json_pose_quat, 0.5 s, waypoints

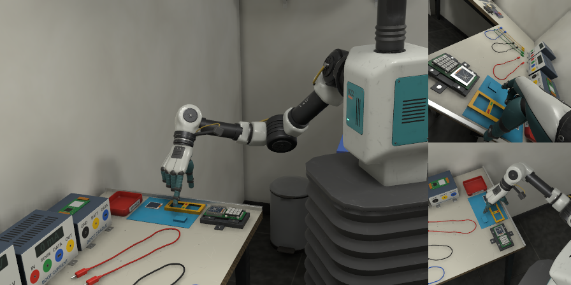R 460 -280 913, 0 0 -100, 52 86 0, 72, tips 15 -12 123, 15 106 124, 6 43 78, -10 40 66, -21 39 60. Base. Camera 588 1026 1545, -16 -93 -34, -98 19 -5
{"arm": {"position": [0.460, -0.280, 0.913], "rotation": [0.001, -0.268, -0.963, 0.000], "gripper": 0.072, "thumb": [0.015, -0.012, 0.123], "index": [0.015, 0.106, 0.124], "middle": [0.006, 0.043, 0.078], "ring": [-0.010, 0.040, 0.066], "little": [-0.021, 0.039, 0.060]}, "base": [0.000, 0.000, 0.000]}

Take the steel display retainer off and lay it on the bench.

{"arm": {"position": [0.454, -0.273, 0.913], "gripper": 0.043, "thumb": [0.015, 0.008, 0.118], "index": [0.015, 0.085, 0.118], "middle": [0.006, 0.043, 0.074], "little": [-0.021, 0.039, 0.059]}}
